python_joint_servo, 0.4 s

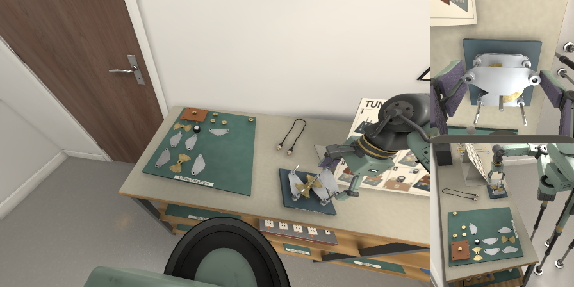R joints 110 105 -74 116 -70 97 -81, 498 -312 96, 0 0 -100, -100 0 0, 96. Torso joints 586. Base. Camera 234 12 495, 67 10 -74, 15 -99 0
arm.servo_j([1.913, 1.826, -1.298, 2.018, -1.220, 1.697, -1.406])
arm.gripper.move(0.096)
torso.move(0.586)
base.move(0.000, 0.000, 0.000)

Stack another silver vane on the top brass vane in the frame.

arm.servo_j([1.916, 1.800, -1.334, 2.045, -1.257, 1.671, -1.397])
arm.gripper.move(0.088)
